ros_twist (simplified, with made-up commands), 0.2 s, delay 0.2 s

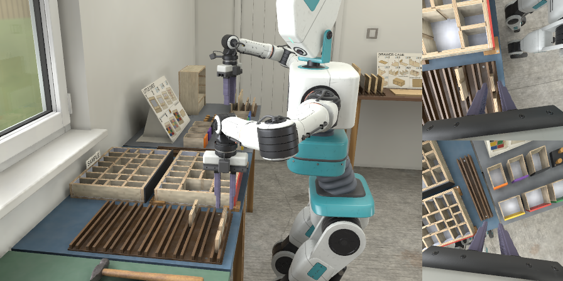R 399 -379 239, 0 0 -100, -45 -89 0, 30. L 320 275 68, 0 0 -100, -100 -3 0, 30. Base. Camera 151 1437 666, 17 -93 -32, -98 -18 0

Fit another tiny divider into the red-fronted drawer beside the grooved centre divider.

right_twist: {linear: {x: 0.000, y: 0.000, z: 0.000}, angular: {x: 0.00, y: 0.00, z: 0.00}}
right_gripper: {position: 0.030}
left_twist: {linear: {x: 0.000, y: 0.000, z: -0.049}, angular: {x: 0.00, y: 0.00, z: 0.00}}
left_gripper: {position: 0.030}
cmd_vel: {linear: {x: 0.000, y: 0.000}, angular: {z: 0.00}}
